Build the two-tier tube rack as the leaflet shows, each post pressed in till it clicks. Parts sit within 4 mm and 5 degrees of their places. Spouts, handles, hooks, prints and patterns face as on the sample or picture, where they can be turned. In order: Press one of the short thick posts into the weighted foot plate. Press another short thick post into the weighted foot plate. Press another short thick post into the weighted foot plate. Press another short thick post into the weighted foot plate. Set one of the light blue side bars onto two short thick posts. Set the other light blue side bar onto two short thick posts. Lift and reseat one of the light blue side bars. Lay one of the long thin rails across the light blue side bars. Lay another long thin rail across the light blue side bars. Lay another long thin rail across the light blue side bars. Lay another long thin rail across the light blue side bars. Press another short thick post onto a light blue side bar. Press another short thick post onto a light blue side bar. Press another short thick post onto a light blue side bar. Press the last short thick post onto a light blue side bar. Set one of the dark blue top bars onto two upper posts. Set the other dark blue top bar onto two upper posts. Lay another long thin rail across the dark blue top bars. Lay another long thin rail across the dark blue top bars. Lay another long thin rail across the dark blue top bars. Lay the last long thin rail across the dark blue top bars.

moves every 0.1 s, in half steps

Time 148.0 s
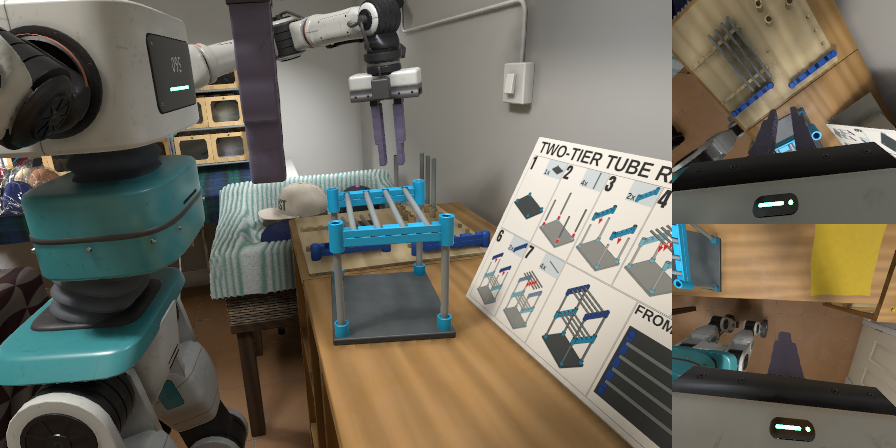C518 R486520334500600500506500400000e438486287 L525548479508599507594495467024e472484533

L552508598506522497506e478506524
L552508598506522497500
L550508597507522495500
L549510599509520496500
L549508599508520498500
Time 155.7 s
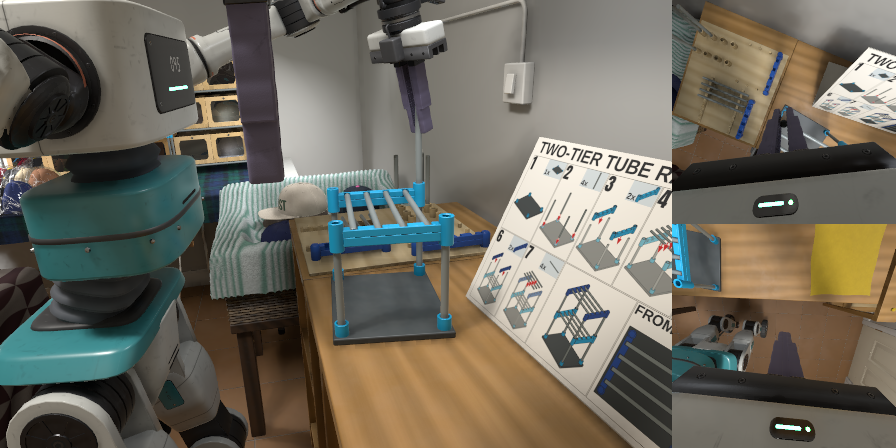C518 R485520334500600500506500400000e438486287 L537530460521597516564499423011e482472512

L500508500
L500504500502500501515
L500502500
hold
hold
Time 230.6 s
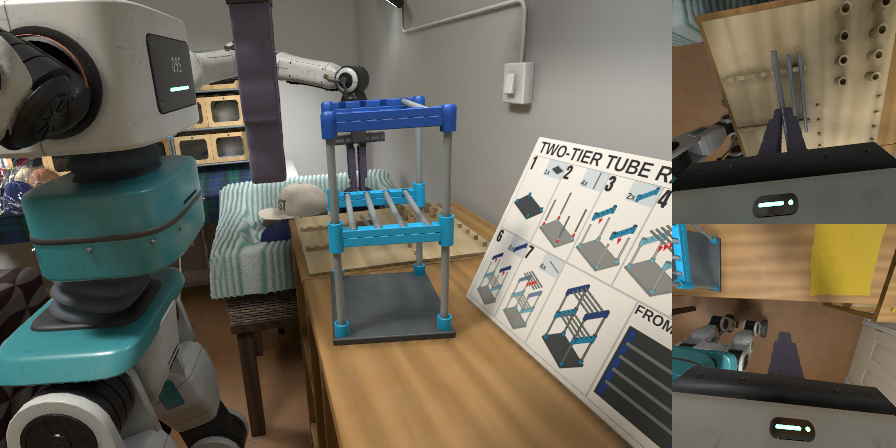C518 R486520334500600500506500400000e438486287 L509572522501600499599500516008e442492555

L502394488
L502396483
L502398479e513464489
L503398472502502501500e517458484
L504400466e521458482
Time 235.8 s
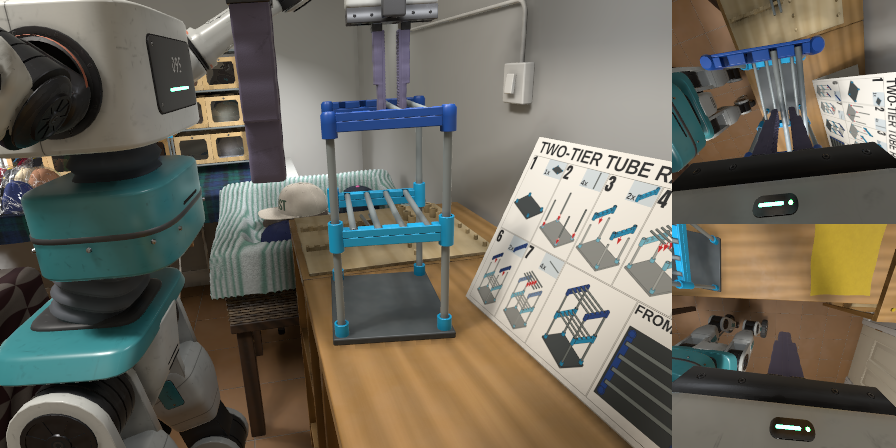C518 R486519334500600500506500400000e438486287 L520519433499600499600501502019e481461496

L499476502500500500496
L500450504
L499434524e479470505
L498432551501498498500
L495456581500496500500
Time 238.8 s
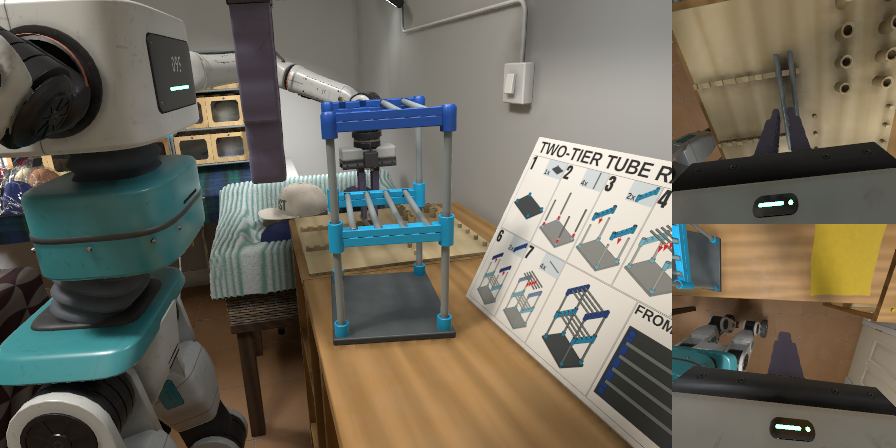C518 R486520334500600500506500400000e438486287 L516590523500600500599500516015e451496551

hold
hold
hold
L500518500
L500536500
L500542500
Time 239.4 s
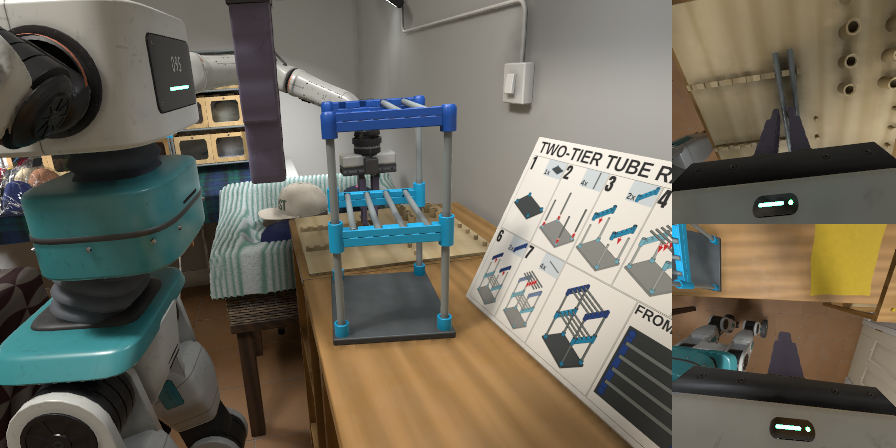C518 R486520334500600500506500400000e438486287 L516595523500600500599500516015e452498551

L500534500
L500520500
hold
hold
L501500498500500500485
hold
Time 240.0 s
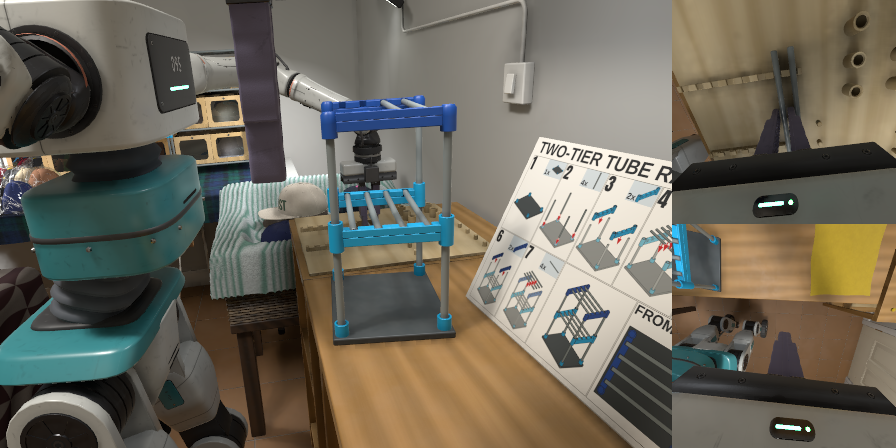C518 R486520334500600500506500400000e438486287 L516598523500600500599500516015e453499550

hold
hold
hold
hold
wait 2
L500478500
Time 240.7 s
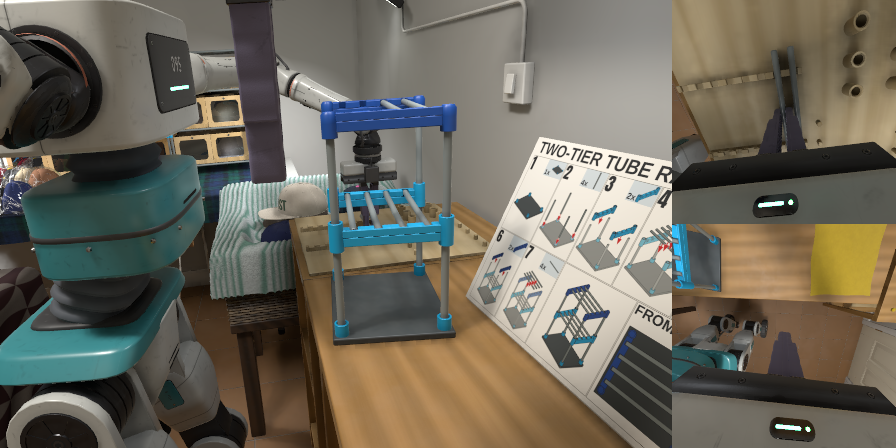C518 R486520334500600500506500400000e438486287 L516598523500600500599500516008e453499550

L500452500
L500426500
L498408499
L499396497e484464505
L498394495
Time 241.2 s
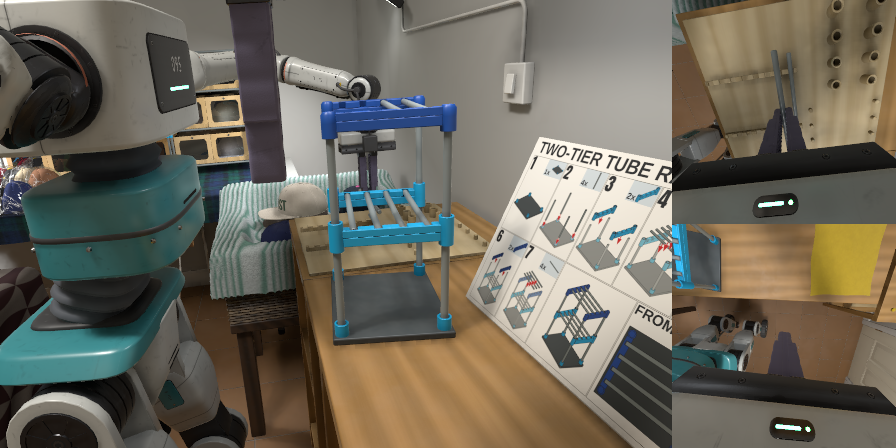C518 R486520334500600500506500400000e438486287 L516577523500600500599500516008e448493552

L500394491
L499396488
L498396483
L499396477500502500500
L500398470e513458484
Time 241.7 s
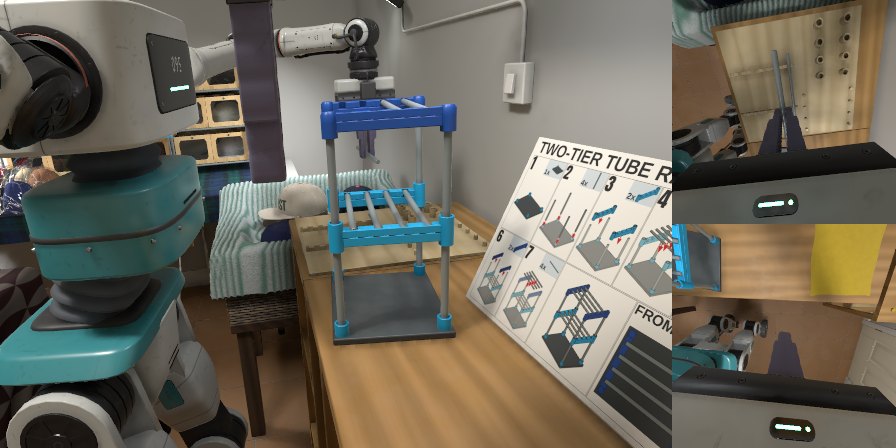C518 R486519334500600500506500400000e438486287 L515548519500600500599500516008e447485551

L498400465
L497404458502502501500
L498408449
L497416437499504502500
L497424428
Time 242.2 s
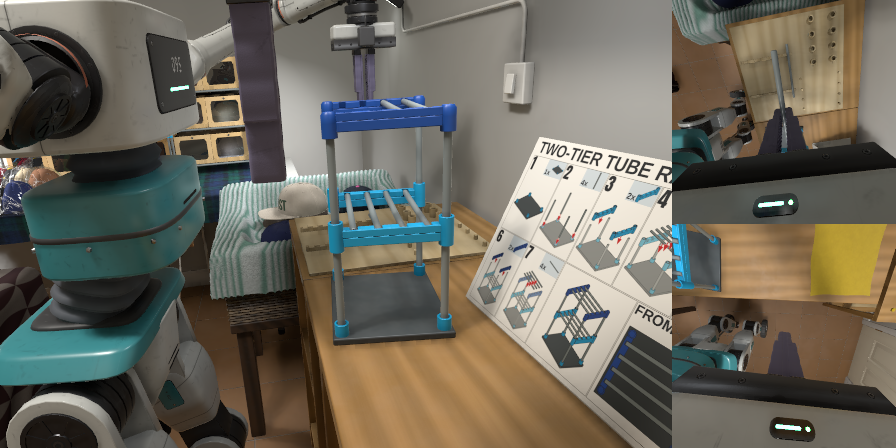C518 R486519334500600500506500400000e438486287 L515522506500600500599500513008e453473545

L496434418500504500500e530452457
L495446411500504500500e530454452
L495460402500504500500e533462450
L495472398498504499500e535468446
L496482396498506499500e535470444
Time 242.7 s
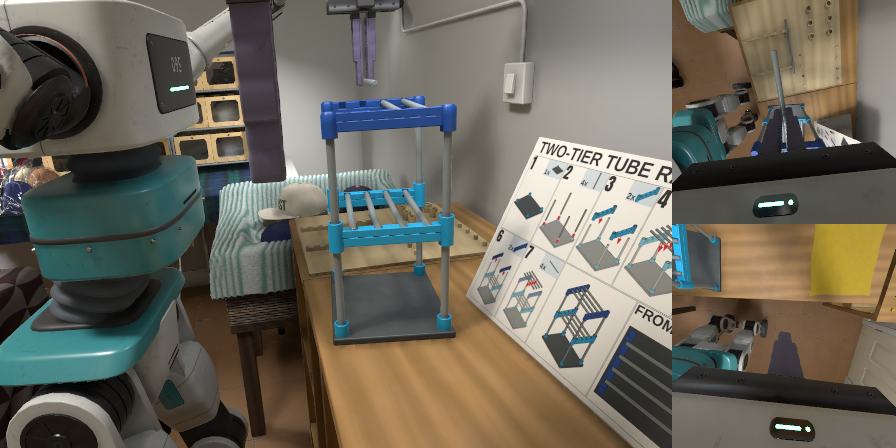C518 R486520334500600500506500400000e438486287 L513509481500600501600500510008e462462531

L496490393e535474439
L496492393499504502500e535476435
L496492393499506502500e533478429
L495494395
L495498395498504499500
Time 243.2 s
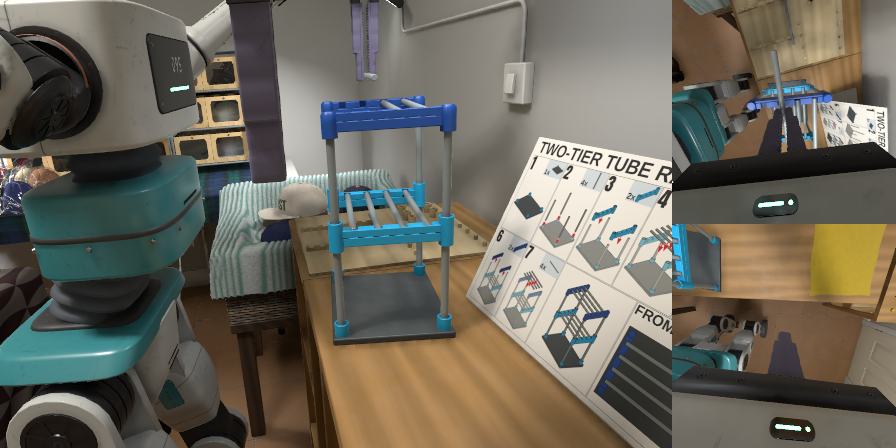C518 R486519334500600500506500400000e438486287 L512506455499600501600501505008e472455512

L494508400498506499500
L495520411
L498530440498502499500
L499534472
L499522493
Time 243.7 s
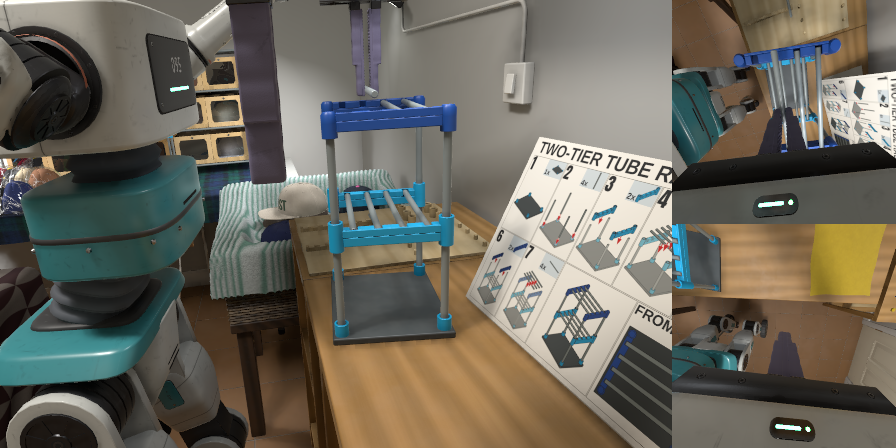C518 R486520334500600500506500400000e438486287 L511512432499600501600501502008e477456498

L500508500
hold
hold
L502504501
L502510501
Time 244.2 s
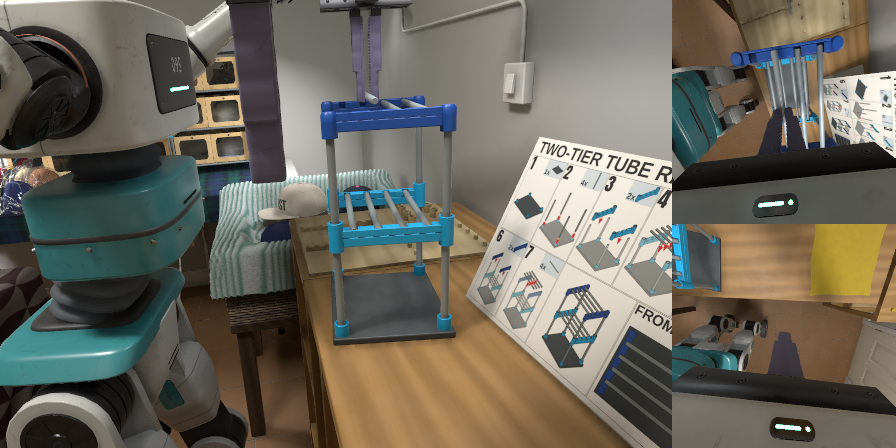C518 R486520334500600500506500400000e438486287 L511514432499600500600501502008e478457499

L502514501
L502516501
L500516500e499500502
L500512500
L500506500
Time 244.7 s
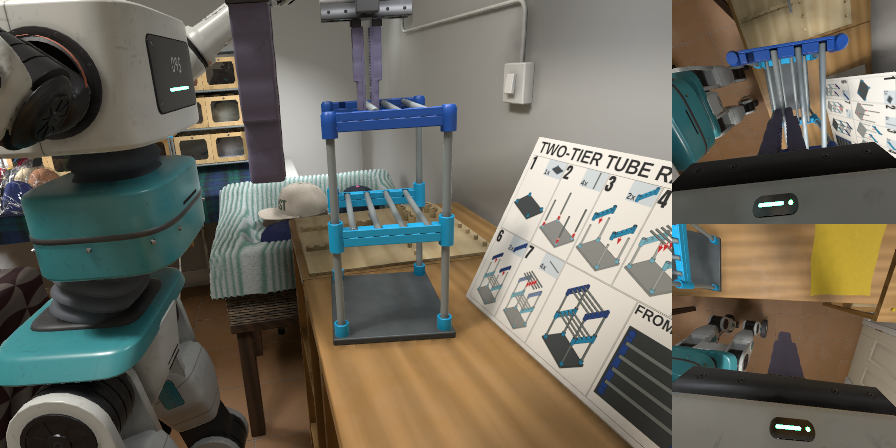C518 R485519334500600500506500400000e438486287 L511517432500600500600500502008e478457499

hold
hold
L500516500
L500522500
L502520501
hold
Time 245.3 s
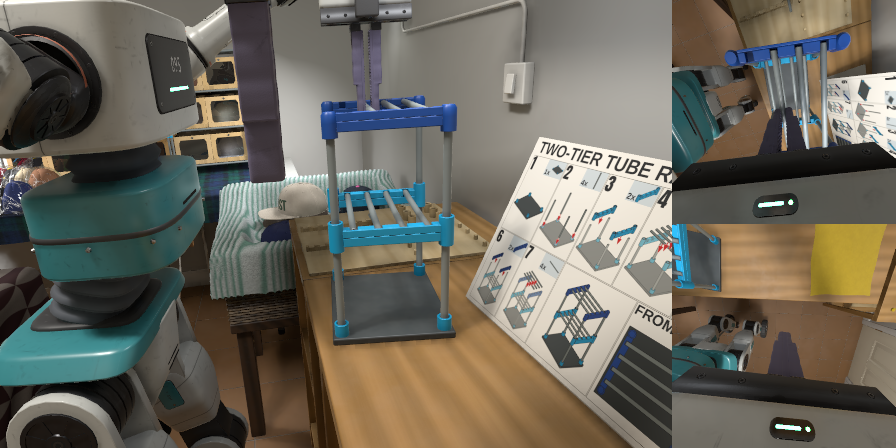C518 R485519334500600500506500400000e438486287 L511518432500600500600500502008e478458500

hold
L502508501
L500502500502502501511
hold
L500502500500500500500
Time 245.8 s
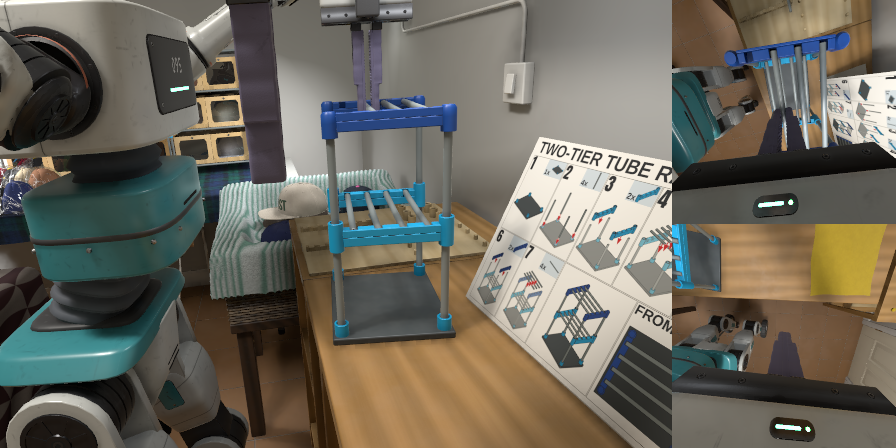C518 R486520334500600500506500400000e438487287 L511518432500600500600500502016e478458499

hold
hold
hold
L500478500500500500496
L500454504
L503436520
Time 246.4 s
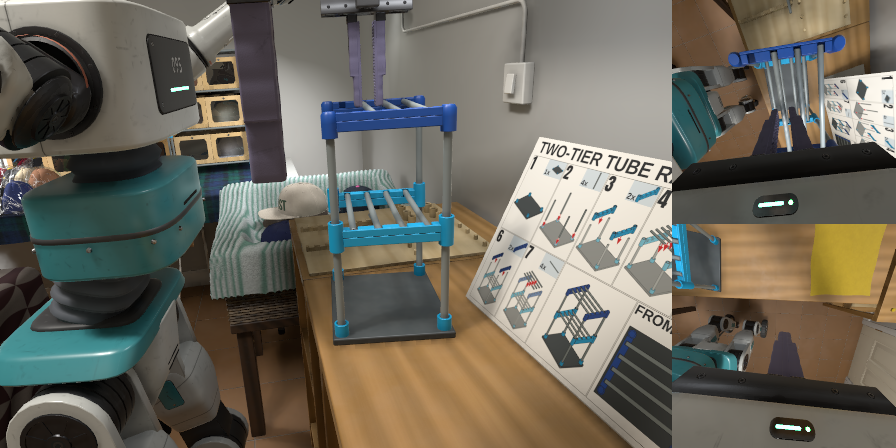C518 R486519334500600500506500400000e438486287 L511514433500600500600500502019e477456499

L504434543
L507454572500496500500
L510482592e476500562
L512506601502496501500e476510571
L512520601502494501500e478520572
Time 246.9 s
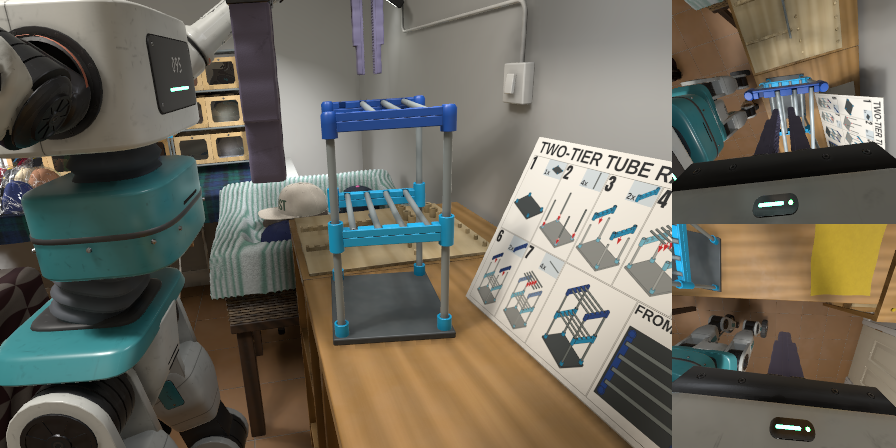C518 R486519334500600500506500400000e438486287 L513504453500600500600500505015e471455512

L513530600e477526569
L511532599500496500500
L511532599500496500500
L512532597502496501500
L511538594502496501500
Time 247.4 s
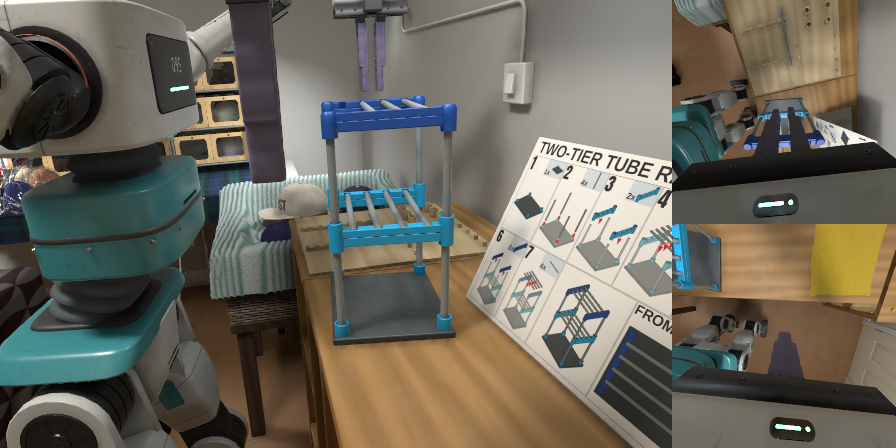C518 R486519334500600500506500400000e438486287 L516512477500600499600500508015e464464530

L509542593502496501500
L509550589500496500500e469532545
L510558584501496498500
L511564578503496499500
L509572573502496501500
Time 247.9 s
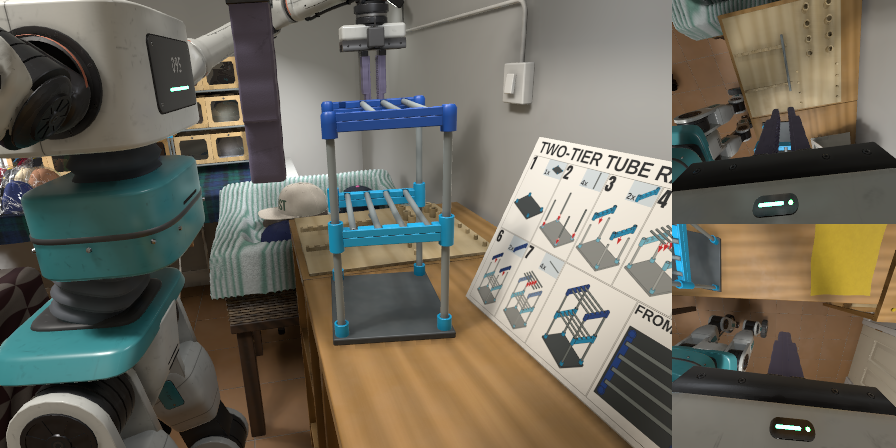C518 R486519334500600500506500400000e438486287 L519525502500600500599500512015e457474542

L508580566500496500500
L506586557
L504590548501498498500
L505592541e487532516
L505596534500498500500e495526509
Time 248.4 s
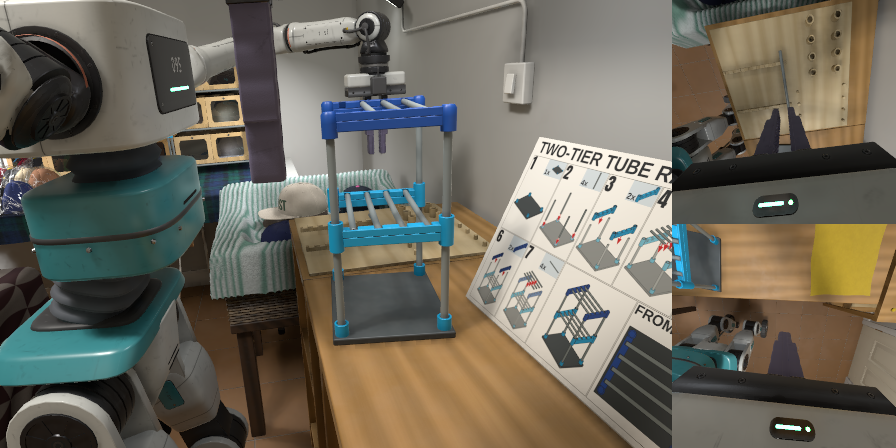C518 R486519334500600500506500400000e438486287 L521551519500600500599500515015e452485549

L504598527
L502600522
L502598517
L501592512
L502582505
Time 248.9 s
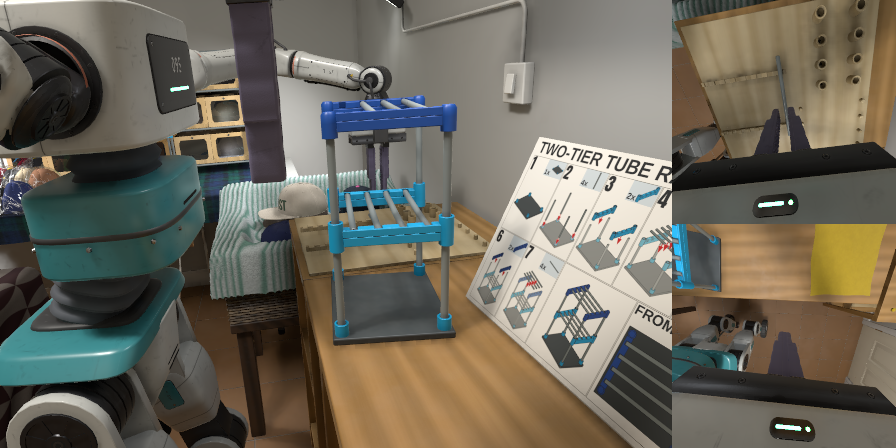C518 R486519334500600500506500400000e438486287 L522578524499600500599501516015e453493550

L501566503
L500550500
L500528500
hold
L502500501
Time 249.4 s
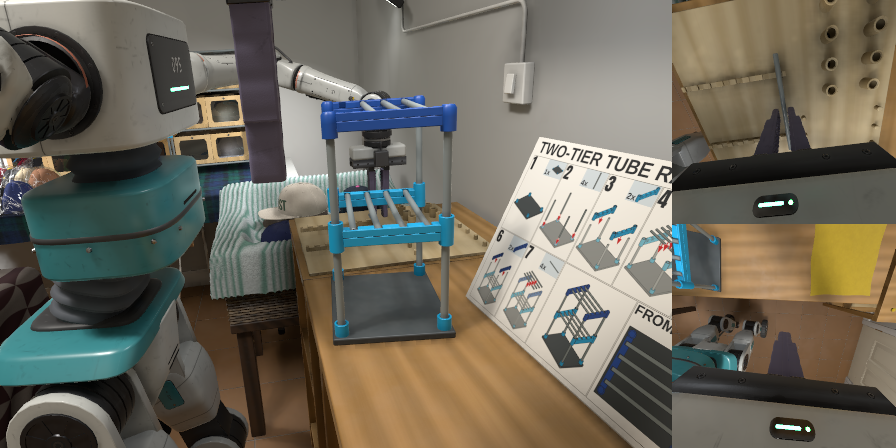C518 R486520334500600500506500400000e438486287 L522590525500600500599500516015e455497549

hold
L500502500500498500500
L500518500e504498497
L501534503501498498500
L501540503
L499536502500500500500
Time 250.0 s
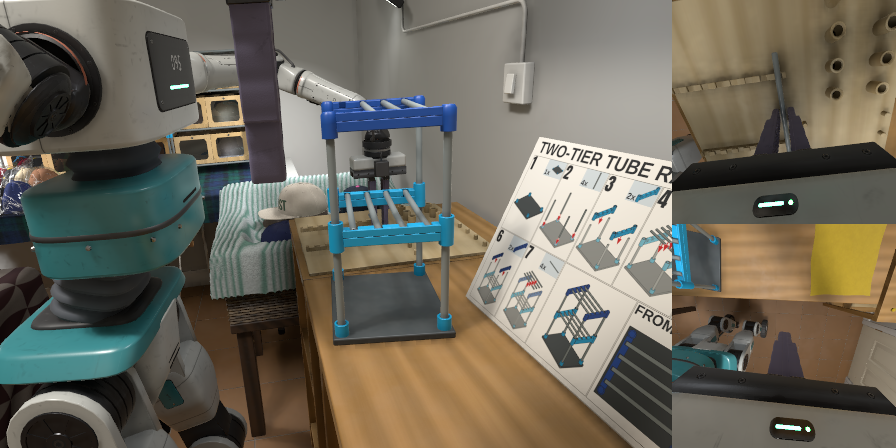C518 R486520334500600500506500400000e438486287 L522597525500600500599500517015e457499548

L500522500
hold
hold
L498498499500500500485
hold
L500500500
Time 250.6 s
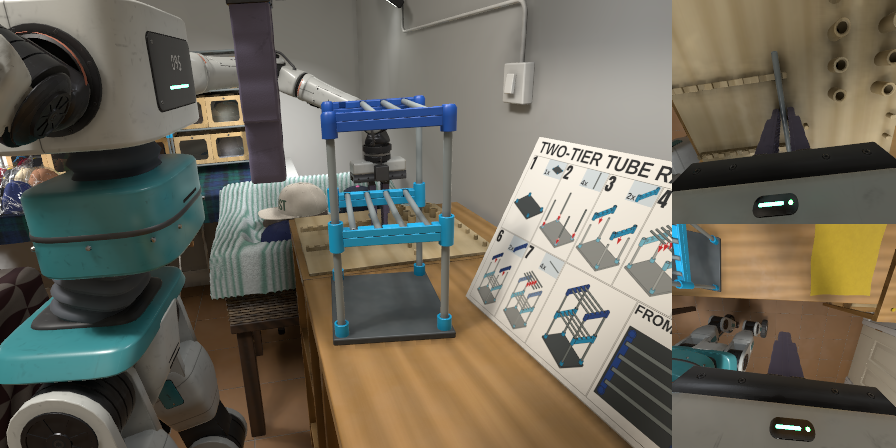C518 R486520334500600500506500400000e438486287 L522598525500600500599500517015e457500548

hold
hold
hold
L500476500
L501448498
L501424498
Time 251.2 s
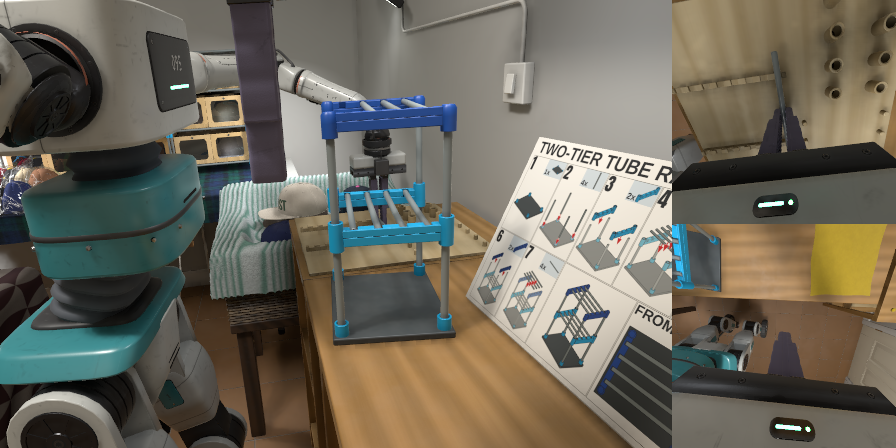C518 R486520334500600500506500400000e438486287 L522593525500600500599500517008e456498548

L497410496
L497398494
L498392490e487462502
L497392485e495460497
L495394479502502501500e498464495
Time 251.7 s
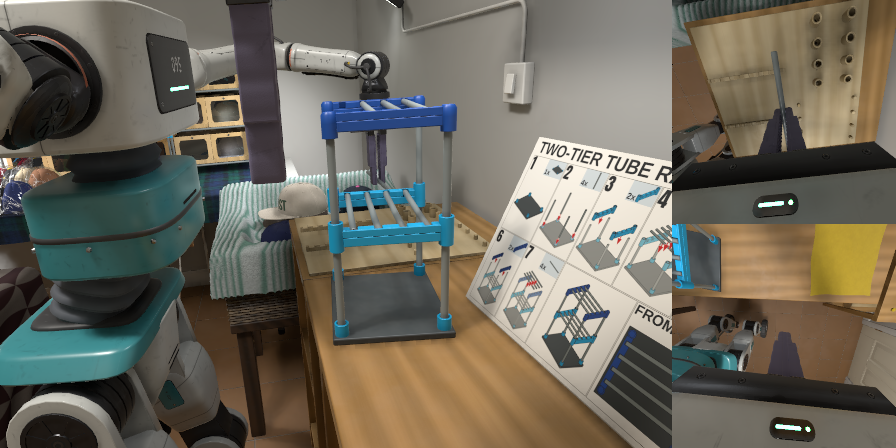C518 R486520334500600500506500400000e438486287 L521565523500600500599500517008e452489550

L495394475e502464492
L494396469499502502500e506466489
L492398464e508462486
L491402457500502500500
L490406447
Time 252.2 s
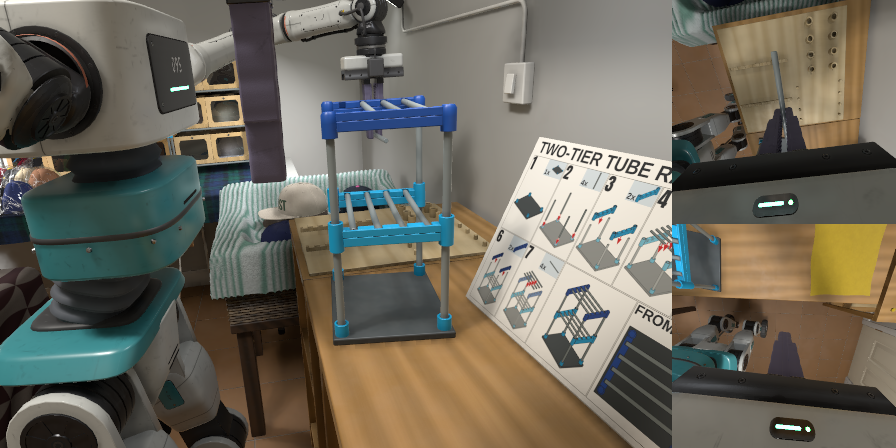C518 R486519334500600500506500400000e438486287 L520539515500600500599500515008e452479547

L487410439499502502500
L487418432499504502500
L484426424
L482436415500504500500e521454461
L481444408500504500500
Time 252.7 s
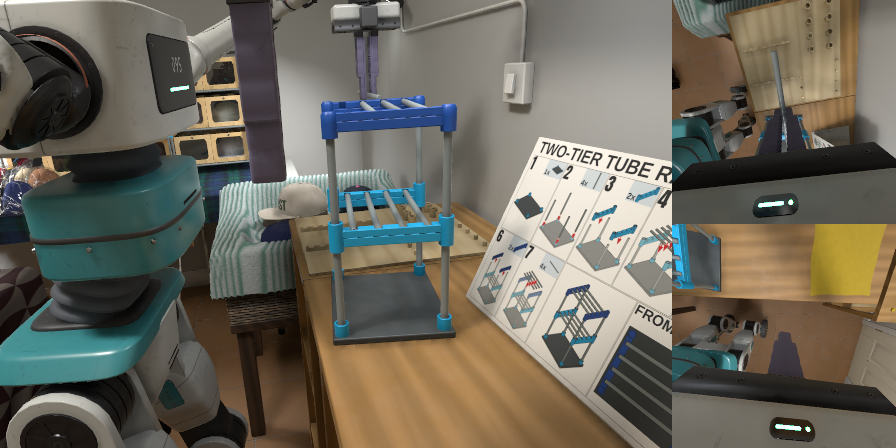C518 R486520334500600500506500400000e438486287 L515515494500600501599500512008e458467538

L479456403499504502500
L478464400499506502500
L479470398
L480472397498504499500e523464440
L478474396498506499500e521464434
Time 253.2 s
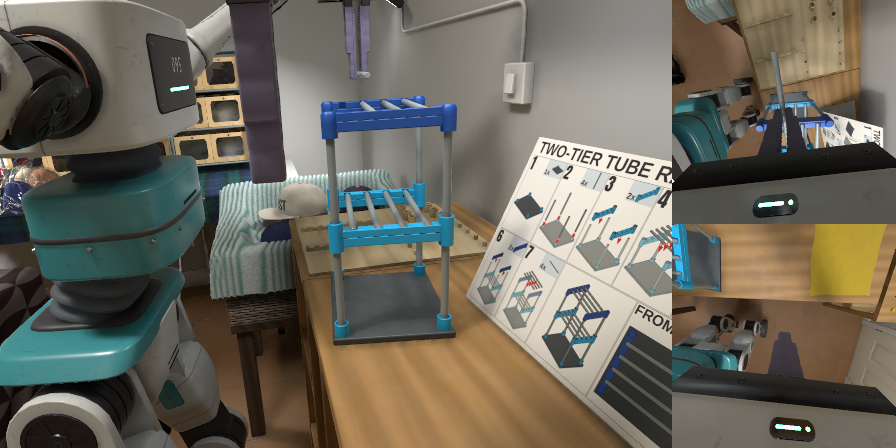C518 R486520334500600500506500400000e438486287 L509505466500600501600500508008e466457523

L477476395500506500500e523468431
L478486393499504502500e522474428
L480498397497504501500e521480430
L483524409498504499500e519494442
L483548425498504499500e521504457
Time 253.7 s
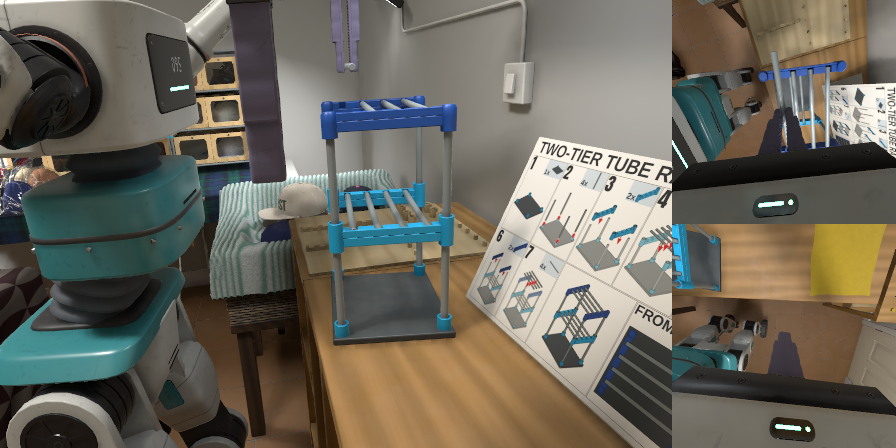C518 R486520334500600500506500400000e438486287 L503504438500600501600500504008e472451504

L491554457
L497544485
L499526497
hold
hold
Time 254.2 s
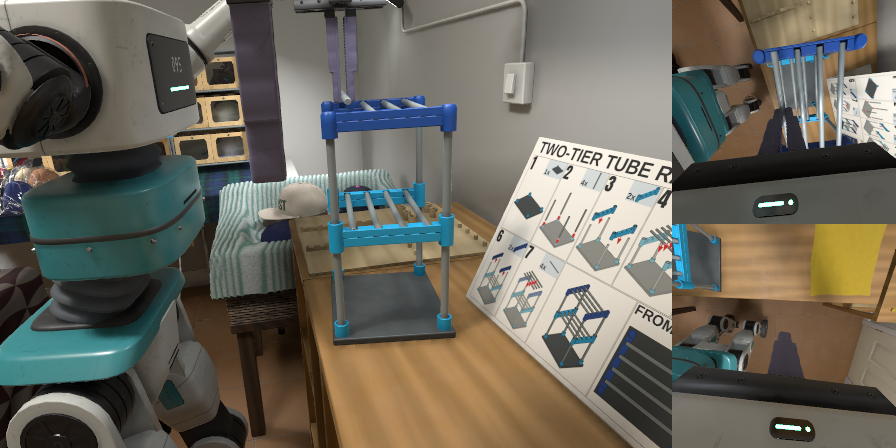C518 R486519334500600500506500400000e438486287 L502513433500600500600500503008e475453502

hold
L501504503500502500500
L500510504
L499514502
L500516500
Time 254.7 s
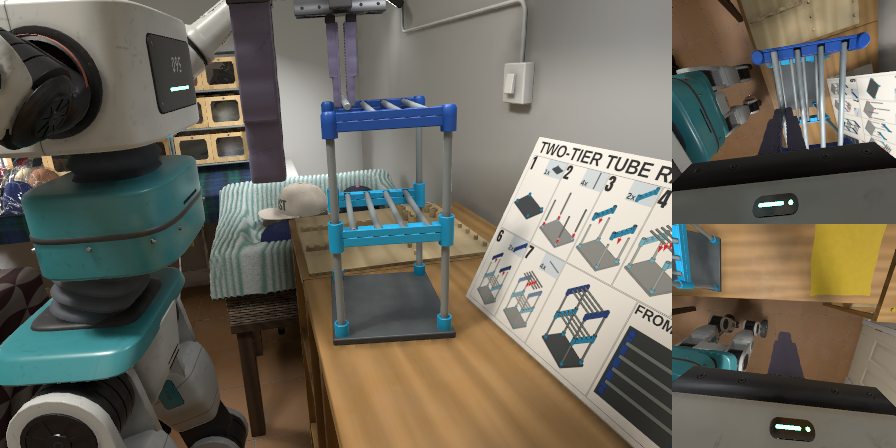C518 R486520334500600500506500400000e438486287 L502515433500600500600500502008e475454502

L500516500
L500514500
hold
hold
hold
L500516500
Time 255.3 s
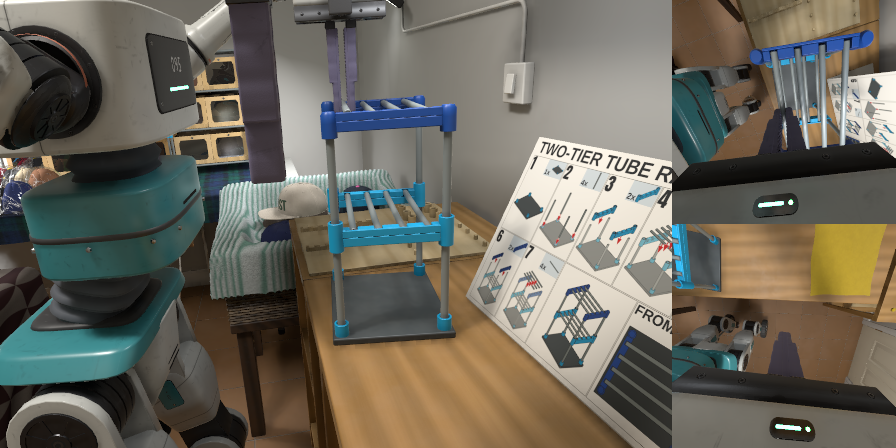C518 R485520334500600500506500400000e438486287 L502517433500600500600500502008e475455503

L500522500
L501520503
L501514503
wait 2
L499508502
L499502502501500503511
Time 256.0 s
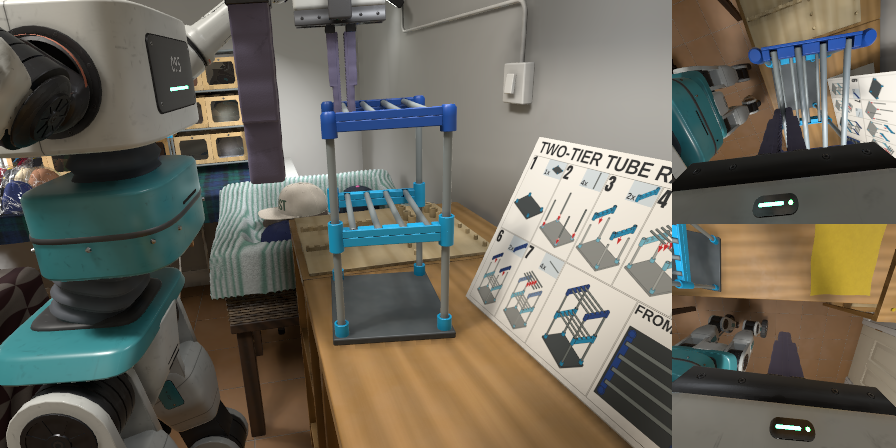C518 R485520334500600500506500400000e438486287 L502518433500600500600500502008e476456503

hold
L500502500500500500500
hold
hold
hold
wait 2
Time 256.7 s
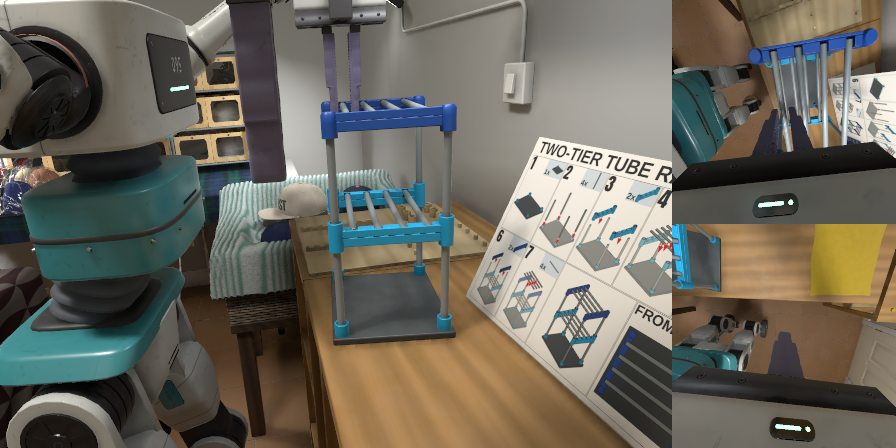C518 R486519334500600500506500400000e438486287 L502518433500600500600500502019e476456503

L501478503500500500504
L502456505
L502440526
L504438552500500500506
L508454579e470492552
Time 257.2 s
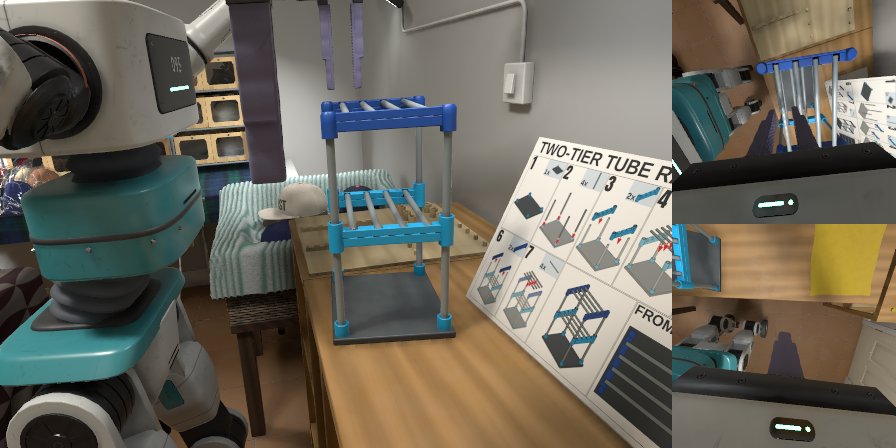C518 R486520334500600500506500400000e438486287 L503507439500600500600500502029e472453506

L510476596500500500506e468502565
L511492603
L510500605502500501507
L510502605
L509504602502500501508
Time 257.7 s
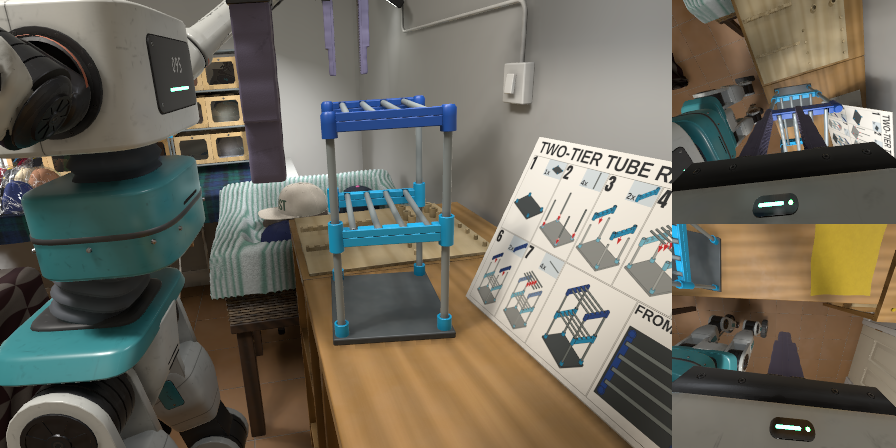C518 R486520334500600500506500400000e438486287 L505504464500600500600500502042e464458526

L509508598e466524555
L508512591
L507514567
L505518541
L501512519
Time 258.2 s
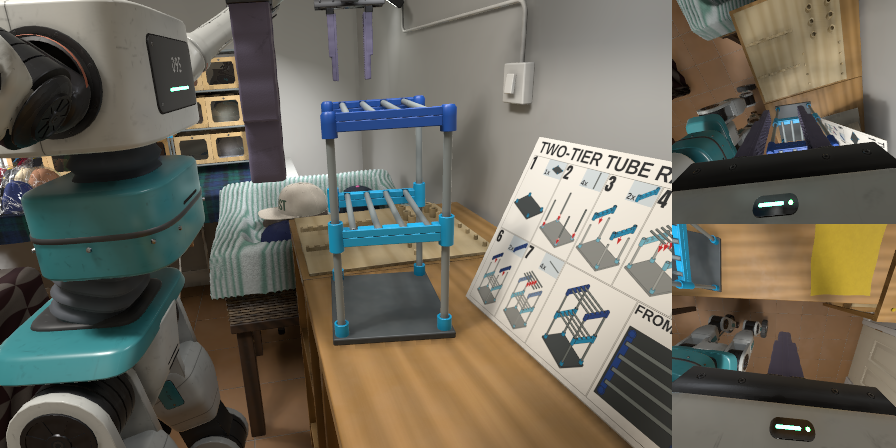C518 R486519334500600500506500400000e438486287 L507507487499600500600501502050e457464537

hold
hold
L501500498
hold
hold
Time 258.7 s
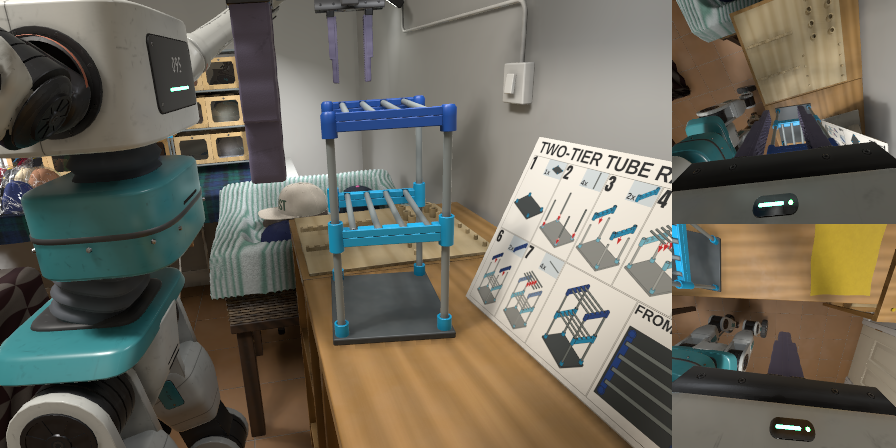C518 R486520334500600500506500400000e438486287 L507508488499600500600501502050e457465537

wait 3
R500500500500500500540
R500500500500500500540
R500500500500500500540
R500500500500500500540
R500500500500500500540
R500500500500500500535
hold
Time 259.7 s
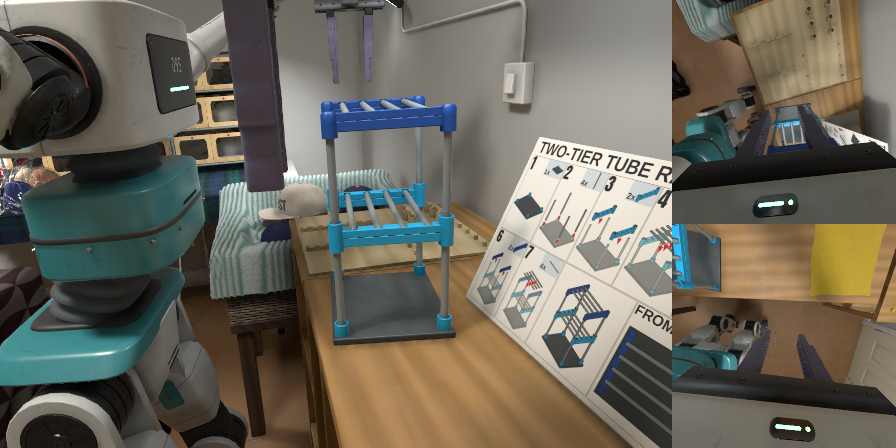C518 R486520334500600500506500400050e438486287 L507508488499600500600501502050e457465537

hold
hold
hold
hold
hold
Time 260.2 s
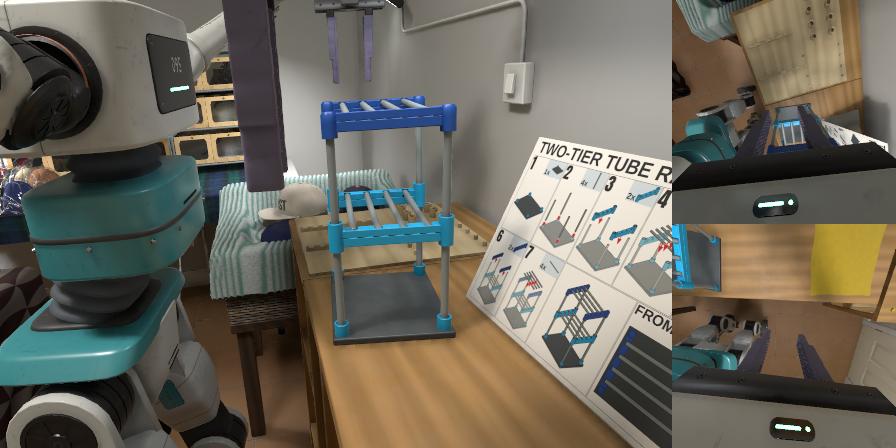C518 R486520334500600500506500400050e438486287 L507508488499600500600501502050e457465537

hold
hold
hold
hold
hold
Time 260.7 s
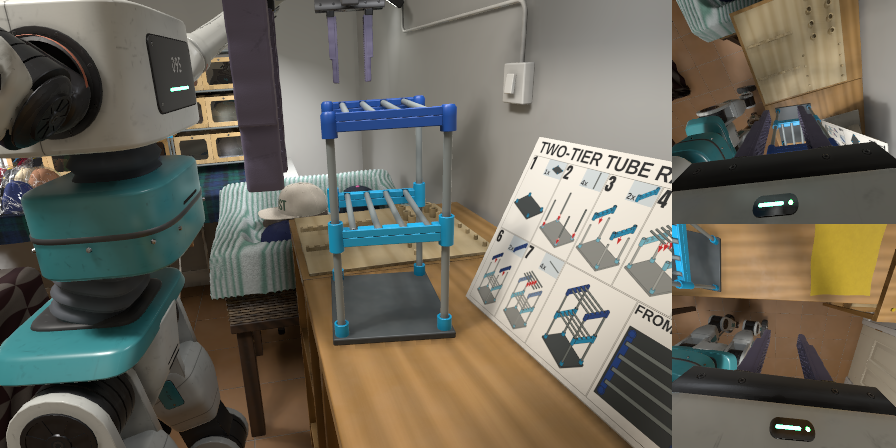C518 R486520334500600500506500400050e438486287 L507508488499600500600501502050e457465537

done
